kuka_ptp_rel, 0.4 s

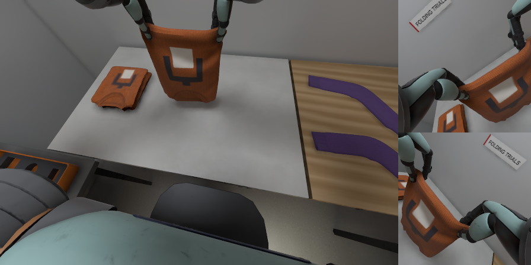R joints 131 49 -85 108 101 -74 105, 496 52 1097, 7 19 -98, 95 27 12, 3, tips 8 30 104, 18 43 106, 5 48 104. L joints 148 90 -109 131 -119 77 -117, 476 202 1096, 13 -16 -98, -98 -14 -11, 2, tips 7 -42 103, 14 -55 106, 3 -59 104. Torso joints 174. Base. Head 12 52. Camera 174 17 1268, 42 13 -90, 20 -98 -4

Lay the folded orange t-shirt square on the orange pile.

R: PTP_REL {A1 5.66, A2 -4.78, A3 -2.82, A4 0.51, A5 2.46, A6 -5.12, A7 13.61}
R: GRIP(0.0)
R: SET_middle({middle_x -0.1, middle_y -1.3, middle_z -0.5})
L: PTP_REL {A1 -1.75, A2 5.88, A3 0.30, A4 -1.33, A5 5.29, A6 -6.16, A7 -12.03}
L: GRIP(0.3)
